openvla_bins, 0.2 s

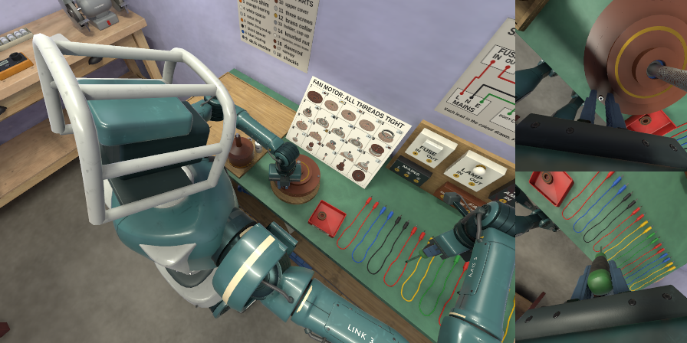R 459 201 629, 3 52 85, 94 -31 16, 29. L 99 54 943, 3 52 86, 100 3 -6, 17. Base. Camera 928, -3 -52 -85

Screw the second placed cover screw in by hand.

128 128 128 128 128 128 1 127 128 128 127 109 96 14 128 128 128
